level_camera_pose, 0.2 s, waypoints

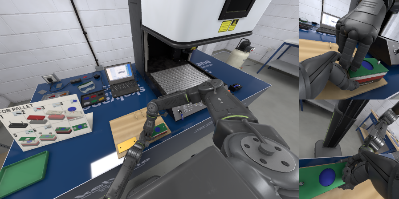R 13 639 299, 5 99 15, -35 16 -92, 22, tips 13 23 104, 20 57 105, 5 57 105, -8 34 55, -18 33 50. L 16 683 300, 75 54 37, 44 0 -90, 52, tips 13 -7 104, 20 -72 106, 5 -72 105, -9 -36 48, -19 -35 43. Base. Head -26 47. Camera 723, 0 73 68, 100 0 0
R503660325505599515465516408022t500500500i500500500m500500500r500500500l500500500 L504671325575554537544500410052t500500500i500500500m500500500r500500500l500500500 B500500500 E500500

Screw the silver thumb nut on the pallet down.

R503659324513599510420516442003t505540478i497479492m499481491r500500497l500500499 L504671325575555537544500410037t505454484i498525496m500525492
